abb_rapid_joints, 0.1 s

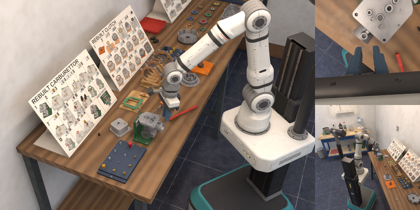R joints 18 7 126 1 41 -12, 450 -123 984, 11 -2 -99, -11 -99 1, 19. Torso joints 464. Base. Camera 1066 941 2119, -36 -66 -66, -88 47 0
MoveAbsJ [17.9,6.8,125.5,0.9,41.3,-12.2], vmax, fine, tool0;
g_MoveTo 18.9;
Set_torso [464.2];
Set_base [0.0,0.0,0.0];

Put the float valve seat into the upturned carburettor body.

MoveAbsJ [12.2,10.2,120.1,-0.1,41.6,-1.3], vmax, fine, tool0;
